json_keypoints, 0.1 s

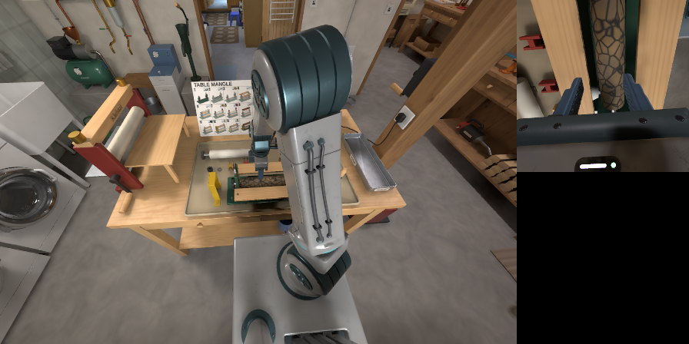R 434 106 146, 1 1 -100, -100 -1 -1, 53. Base. Camera -4 144 741, 59 -4 -81, -7 -100 0
{"arm": {"points": [432.7, 105.2, 265.9, 470.9, 106.6, 146.3, 397.5, 106.1, 145.4]}, "base": [0.0, 0.0, 0.000]}

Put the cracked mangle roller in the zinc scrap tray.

{"arm": {"points": [420.3, 95.8, 267.1, 457.9, 96.7, 147.4, 384.5, 96.3, 146.9]}, "base": [0.0, 0.1, 0.000]}
